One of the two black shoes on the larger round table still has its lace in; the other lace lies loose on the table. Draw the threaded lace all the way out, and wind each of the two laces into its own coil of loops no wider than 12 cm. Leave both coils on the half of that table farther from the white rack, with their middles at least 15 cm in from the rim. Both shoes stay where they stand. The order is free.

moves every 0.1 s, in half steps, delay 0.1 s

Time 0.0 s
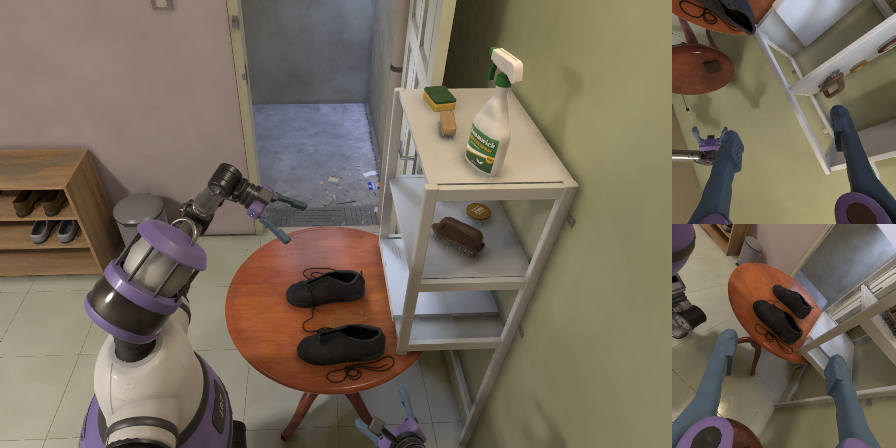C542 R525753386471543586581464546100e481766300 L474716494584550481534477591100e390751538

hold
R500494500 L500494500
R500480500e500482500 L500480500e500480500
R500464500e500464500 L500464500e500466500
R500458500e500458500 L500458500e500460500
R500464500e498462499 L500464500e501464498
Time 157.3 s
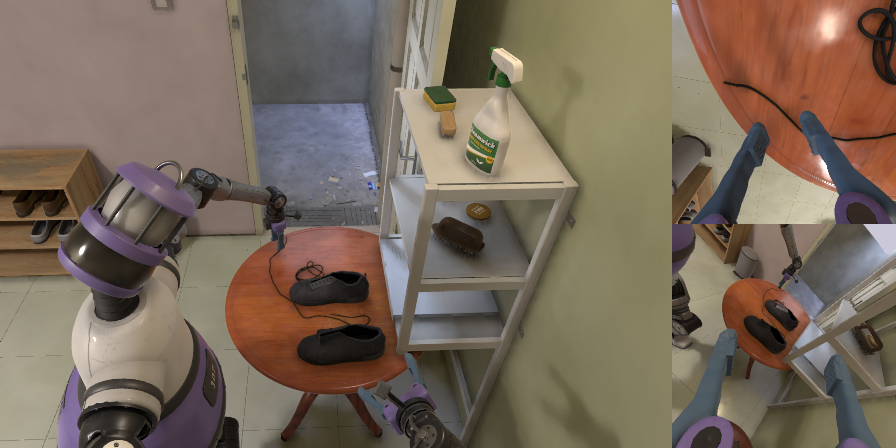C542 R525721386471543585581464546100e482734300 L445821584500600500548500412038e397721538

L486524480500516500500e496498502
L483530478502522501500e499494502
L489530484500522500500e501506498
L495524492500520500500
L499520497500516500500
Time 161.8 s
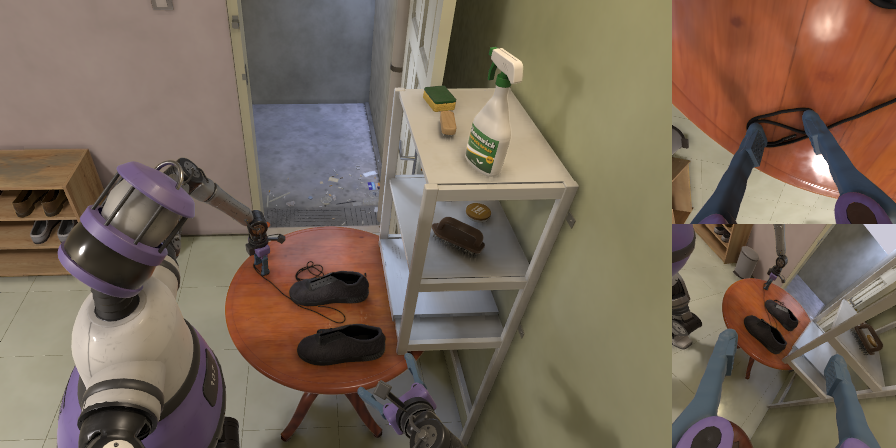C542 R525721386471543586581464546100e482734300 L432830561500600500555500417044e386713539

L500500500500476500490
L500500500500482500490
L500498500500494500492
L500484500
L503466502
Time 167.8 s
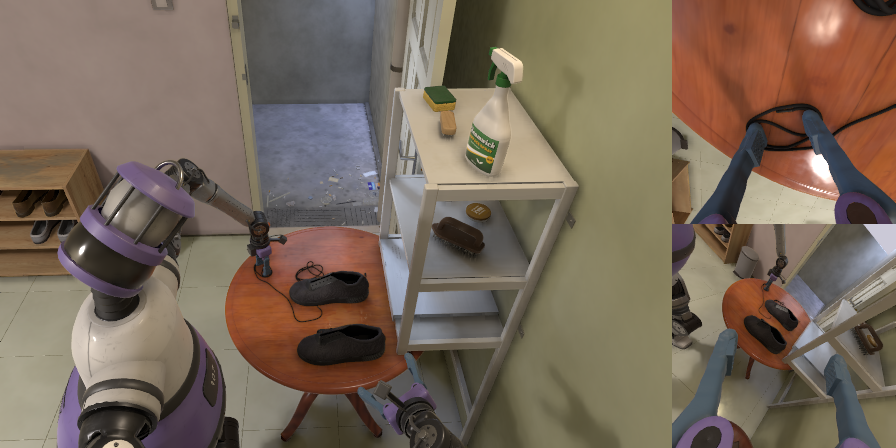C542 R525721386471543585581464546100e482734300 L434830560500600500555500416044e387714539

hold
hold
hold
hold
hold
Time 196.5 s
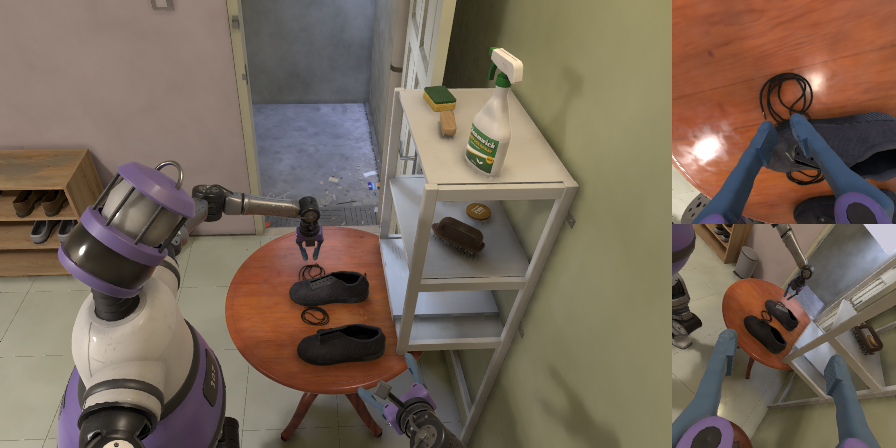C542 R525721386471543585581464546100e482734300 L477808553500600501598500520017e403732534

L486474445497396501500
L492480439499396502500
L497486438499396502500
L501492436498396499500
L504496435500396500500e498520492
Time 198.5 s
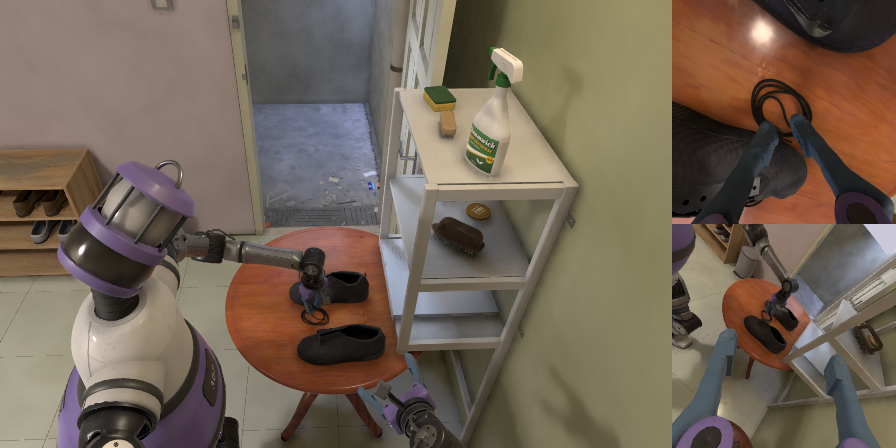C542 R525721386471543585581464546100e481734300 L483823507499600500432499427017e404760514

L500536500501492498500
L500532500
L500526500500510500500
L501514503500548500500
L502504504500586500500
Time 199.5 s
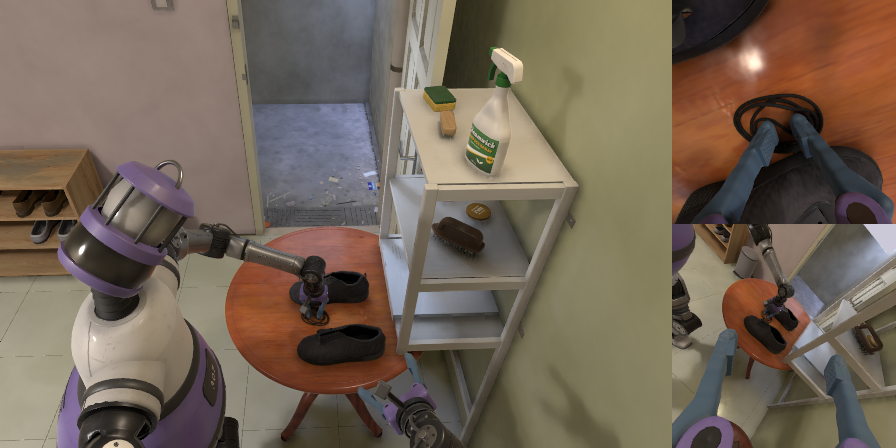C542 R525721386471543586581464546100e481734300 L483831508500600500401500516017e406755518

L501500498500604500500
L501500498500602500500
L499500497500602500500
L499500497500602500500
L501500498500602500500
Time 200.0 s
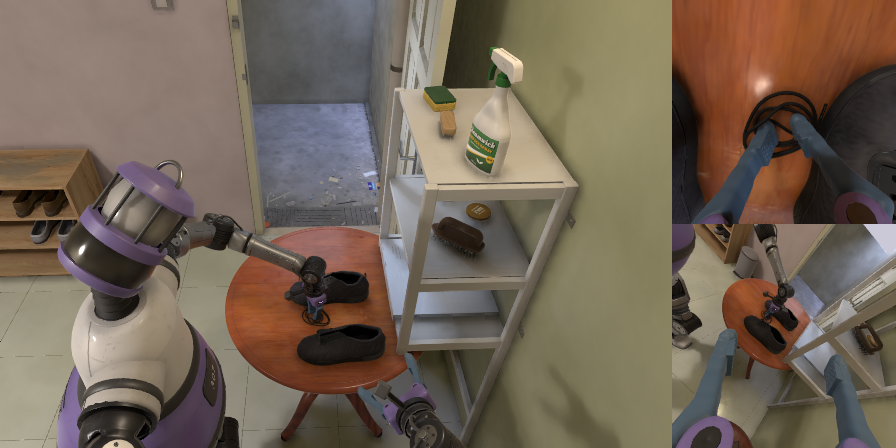C542 R525721386471543586581464546100e481734300 L483831508500600500468500595017e409749522

L499500502500604500500
L497500505500604500500
L498500503500602500500
L497500505499602502500
L497500505499604502500
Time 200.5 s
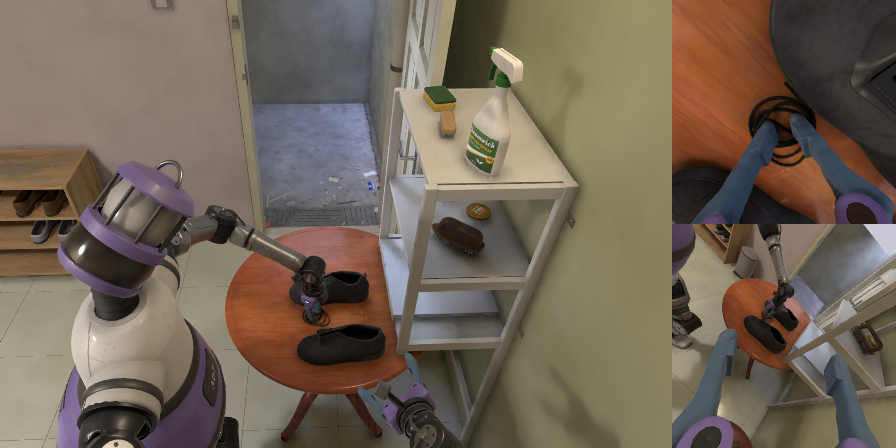C542 R525721386471543586581464546100e481734300 L482831508500600500561500579017e411744525

L497500505500604500500
L497500505500602500500
L497500505500596500500
L496500502500560500500
hold
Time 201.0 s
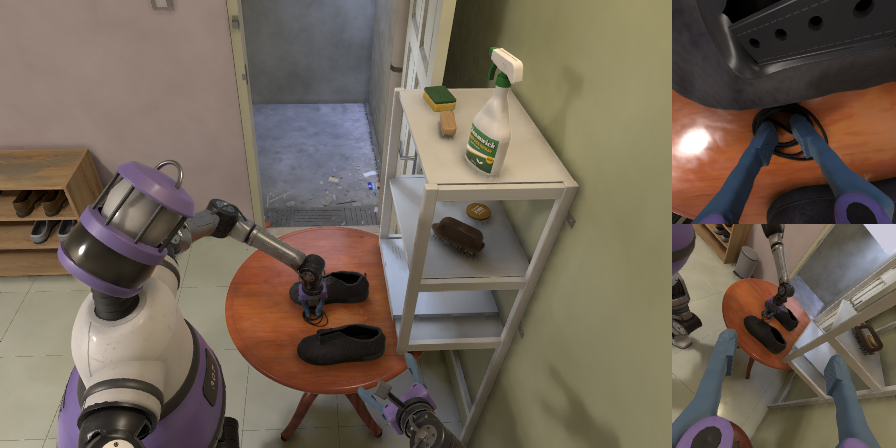C542 R525721386471543585581464546100e481734300 L482831510500600500600500507017e412741527

hold
L500500500500500500500
hold
L500500500500506500500
L503500499500540500500
L504500498500576500500
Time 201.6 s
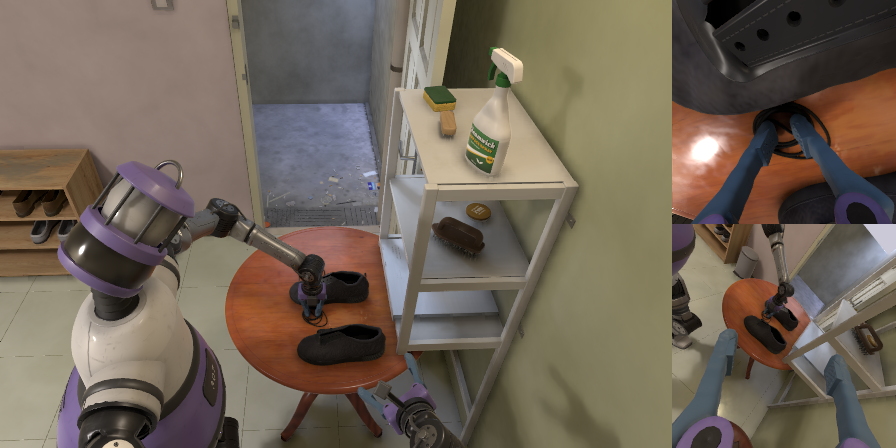C542 R525721386471543585581464546100e481734300 L482831510500600500600500500017e412741527

L503500495500594500500
L503500495500594500500
L503500495499584502500
L502500497499568502497
L502500497500536500500
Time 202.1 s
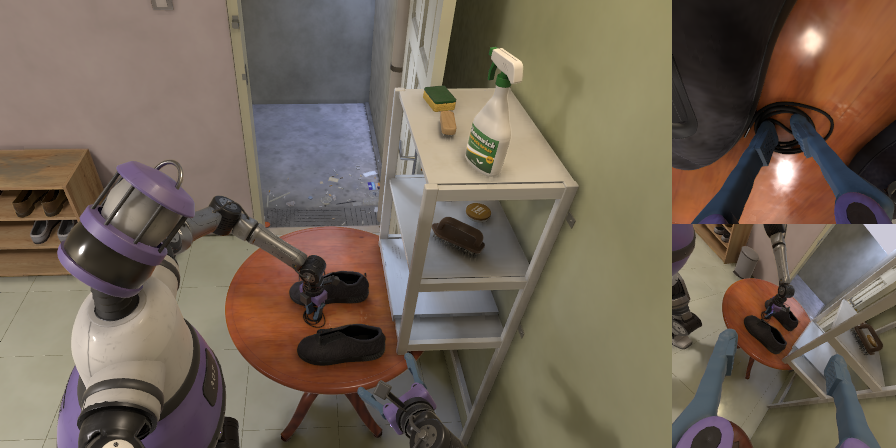C542 R525721386471543585581464546100e481734300 L482831508500600500568500427017e414739528

hold
L500498500500498500497
L500492500500496500493
L500476500
L502464501500498500510
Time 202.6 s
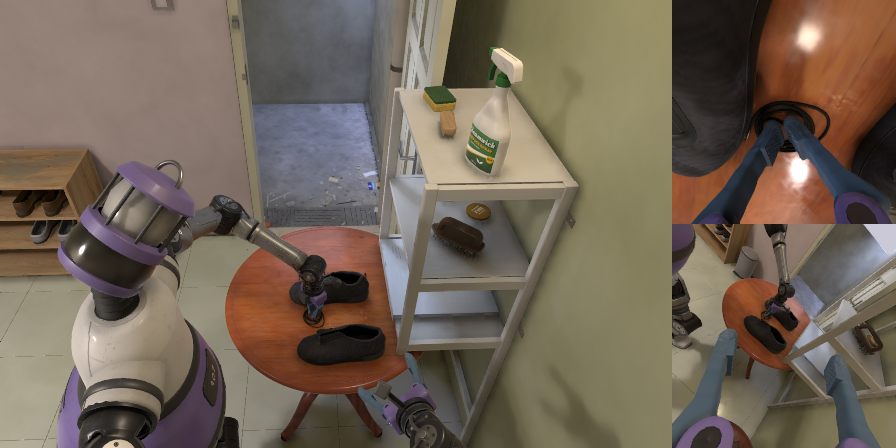C542 R525721386471543585581464546100e481734300 L483829508500600500562500422004e414738528

L507456504500492500500
L515450506500486500500
L522450510500480500500
L524456510500476500500
L517474507500484500500
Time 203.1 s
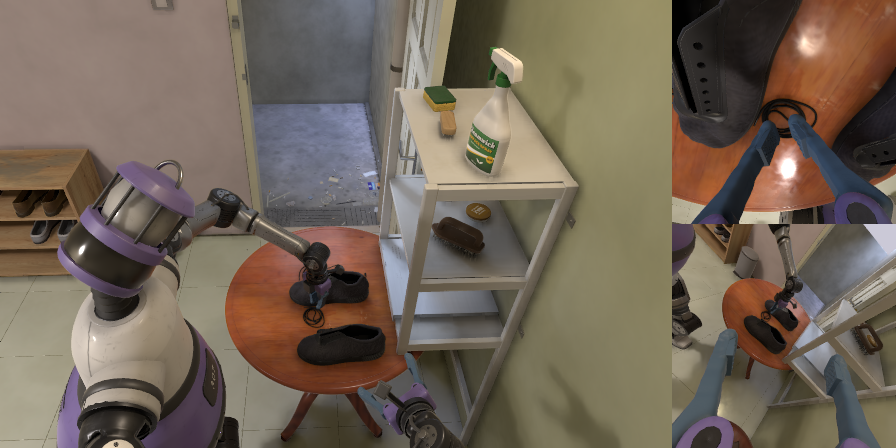C542 R525721386471543586581464546100e481734300 L486816510500600500571500430013e414733530

L508492502
hold
L500500500
L498498499
L498486499
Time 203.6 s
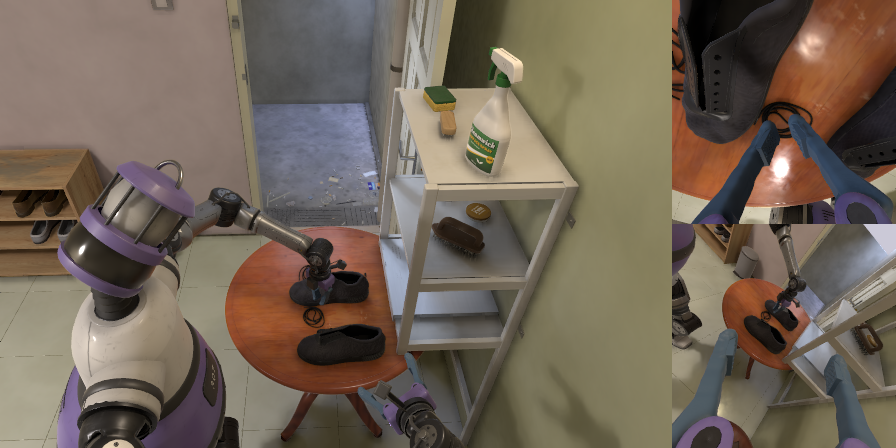C542 R525721386471543585581464546100e481734300 L488814510500600500575500433013e415733530

L500472500
L494450503
L485434505500500500540
L479438508507500492540
L474448513516500481540
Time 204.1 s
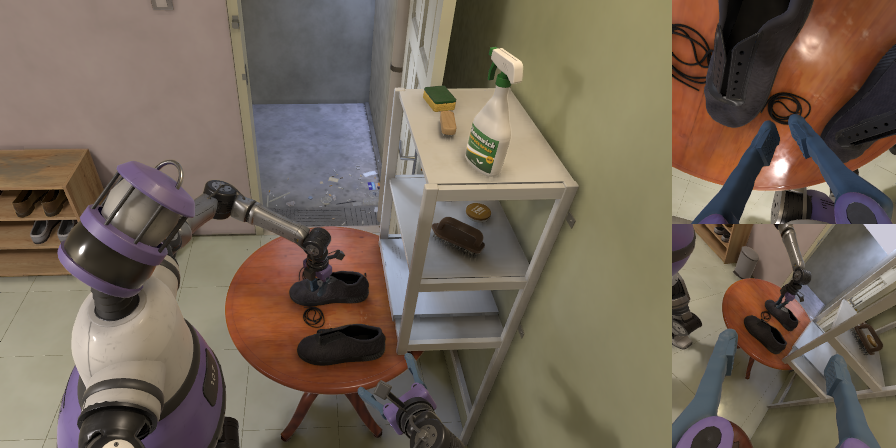C542 R525721386471543586581464546100e481734300 L486802511501600501575500433013e412728533

L468454516519500476540
L462456517520500474540
L459456518522500474540
L457456519522500474535
L460458516519500476500
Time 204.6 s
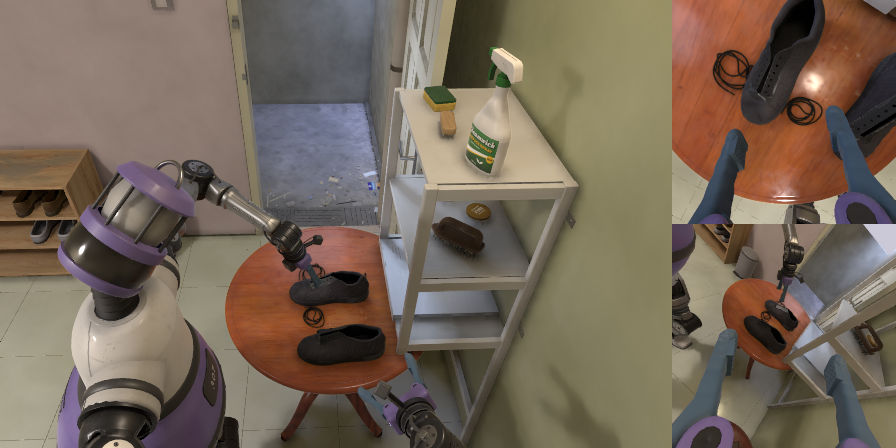C542 R525721386471543586581464546100e481734300 L474788516527594523574495433100e392711539

L464464514517500480500
L473474510511500486500
L484482507508500491500
L492492505
hold
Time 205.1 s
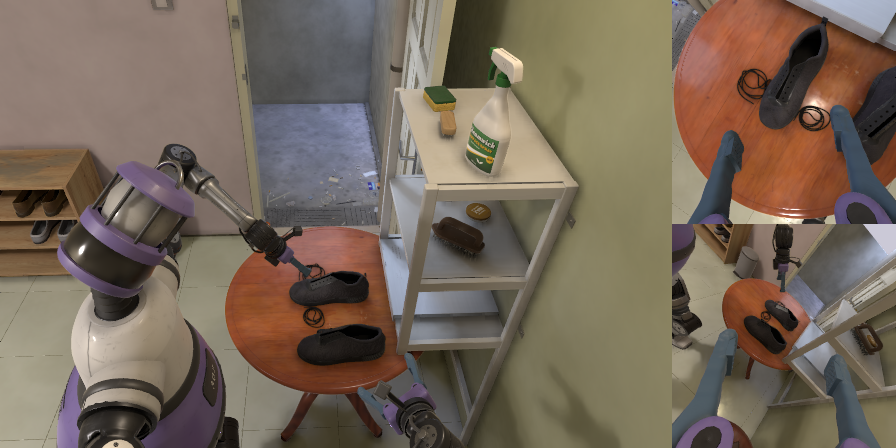C542 R525721386471543586581464546100e481734300 L468781518539587531573492432100e384702540

hold
L500500500
hold
hold
hold
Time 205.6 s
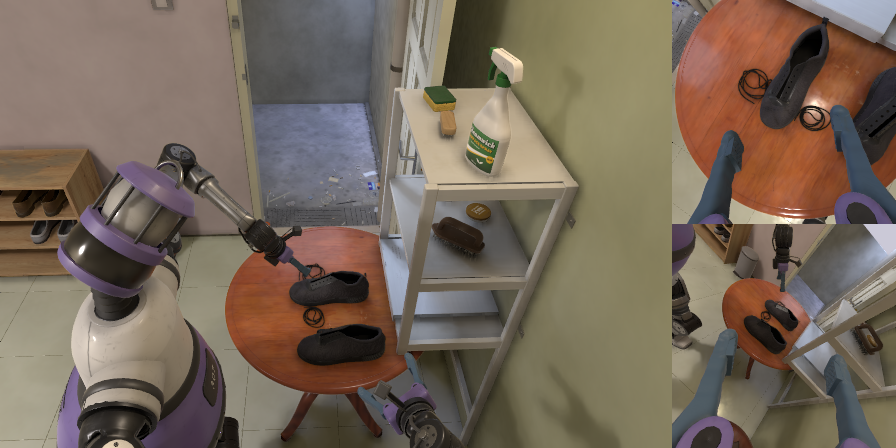C542 R525721386471543585581464546100e481734300 L468781519539587531573492432100e384702540

hold
hold
hold
hold
hold
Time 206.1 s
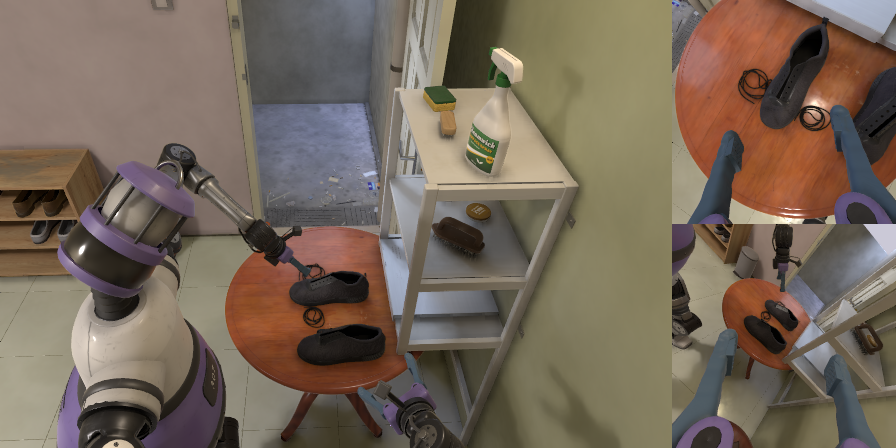C542 R525721386471543585581464546100e481734300 L468781519539587531573492432100e384702540

done
